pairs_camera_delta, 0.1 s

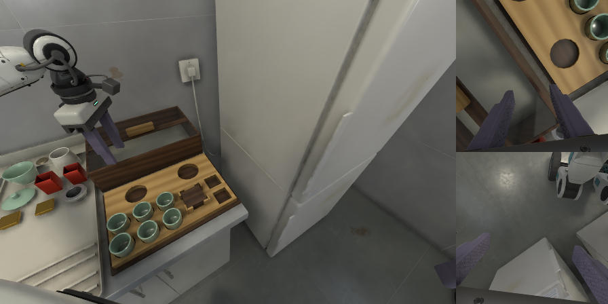R 358 172 216, 0 72 69, -97 -16 17, 128. L -325 0 501, 0 72 70, 9 69 -71, 55. Base. Camera 1274, 0 -72 -69

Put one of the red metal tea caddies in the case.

R: position x=+0 y=+0 z=+0 rotation rx=+0.0 ry=+0.1 rz=-0.1 | L: position x=-54 y=+4 z=+2 rotation rx=-0.5 ry=-6.1 rz=-5.9 | base forward=+0 left=+0 turn_left=+0.0
